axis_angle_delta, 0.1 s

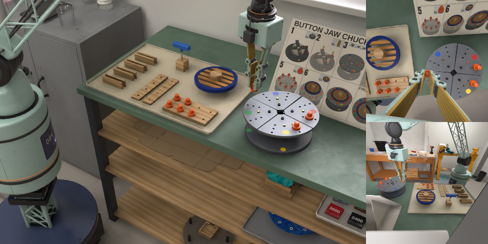R 913 -2 166, -2 0 -100, 71 -71 -1, 14. Base. Camera 778 -1314 1025, -7 78 -62, 100 6 -4

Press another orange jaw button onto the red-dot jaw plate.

position: 5.7 -1.3 0.3; rotation: -0.09 -1.00 0.00 1.2; gripper: 0.0
base: 0.0 0.0 0.0
